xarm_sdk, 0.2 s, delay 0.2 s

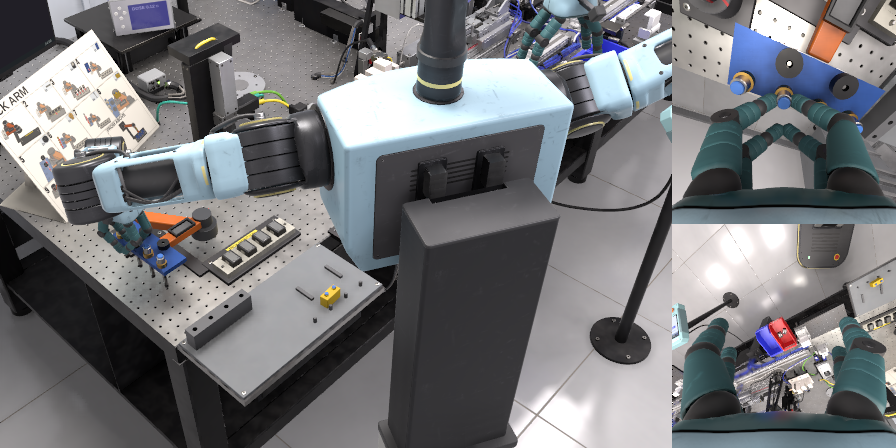R 290 -347 497, 0 0 -100, 0 100 0, 112, tips 19 -66 131, 19 66 131, -19 66 131, -19 -66 131. L 449 464 120, 0 0 -100, -62 -79 0, 10, tips 18 13 131, 19 -13 131, -19 -7 128, -19 5 128. Base. Camera -758 396 1180, 71 -22 -67, -30 -95 0
right.set_servo_cartesian([289.8, -346.6, 496.6, 180.0, -0.1, -180.0])
right.set_gripper_position(850)
right.move_thumb(18.6, -65.8, 131.2)
right.move_index(18.6, 65.7, 131.2)
right.move_middle(-18.6, 65.7, 131.2)
right.move_ring(-18.6, -65.7, 131.2)
left.set_servo_cartesian([449.0, 464.2, 119.9, -179.9, 0.2, -38.0])
left.set_gripper_position(75)
left.move_thumb(18.4, 12.9, 130.8)
left.move_index(18.6, -13.2, 131.3)
left.move_middle(-18.6, -6.7, 128.1)
left.move_ring(-18.6, 4.8, 128.2)
base.move(0.0, 0.0, 0.0)

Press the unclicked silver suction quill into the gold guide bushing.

right.set_servo_cartesian([289.2, -347.5, 496.4, 179.9, -0.1, -180.0])
left.set_servo_cartesian([449.2, 462.9, 108.7, -179.9, 0.2, -38.0])
left.set_gripper_position(0)
left.move_thumb(18.3, -3.2, 122.8)
left.move_index(19.6, 13.0, 117.1)
left.move_middle(-18.6, 9.4, 119.1)
left.move_ring(-18.6, -11.3, 118.1)
base.move(0.1, 0.0, 0.0)
